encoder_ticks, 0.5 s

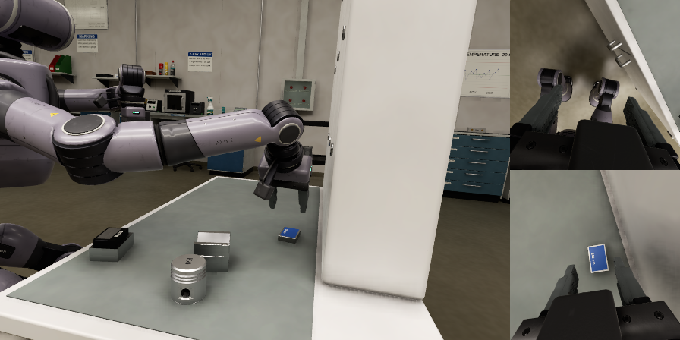R joints 63 59 -40 53 92 -81 -54, 566 -511 724, 44 37 -81, 64 -77 0, 56. L joints 95 -1 -78 94 -84 102 -84, 337 -56 784, 0 0 -100, 0 -100 0, 94. Torso joints 123. Camera 170 -989 906, 53 83 -18, 85 -53 5
2766,2720,1589,2655,3092,1130,1434,56,3127,2035,1161,3114,1089,3204,1091,94,123

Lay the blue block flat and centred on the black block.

2739,2653,1585,2581,3073,1196,1397,56,3127,2035,1162,3114,1089,3204,1091,94,124
